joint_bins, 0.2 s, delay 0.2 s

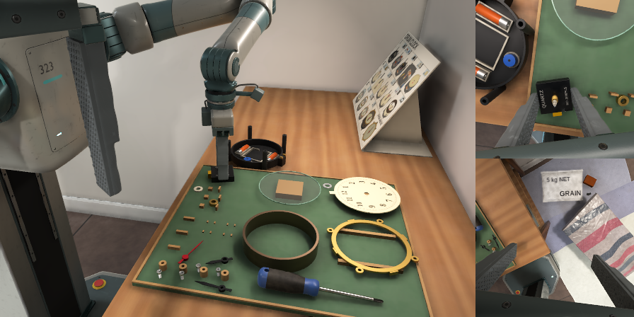R joints 150 71 -116 105 -63 116 -109, 427 -488 349, 0 0 -100, -58 -82 0, 128. L joints 104 33 -111 136 -91 72 118, 413 128 33, -1 0 -100, 31 -95 0, 55. Torso joints 619. Base. Camera 626 -665 508, -19 86 -48, 98 21 0

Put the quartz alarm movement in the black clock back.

128 128 128 128 128 128 128 255 132 129 132 129 135 130 126 90 128 128 128 128
